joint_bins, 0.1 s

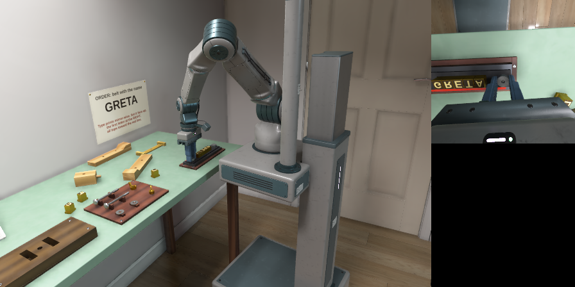R joints -90 45 -66 138 68 44 142, 336 187 37, 0 0 -100, -17 99 0, 23. Torso joints 491. Base. Camera -496 1050 545, 59 -73 -35, -79 -62 -4

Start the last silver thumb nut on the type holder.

128 128 128 128 128 128 128 31 128 128 128 128
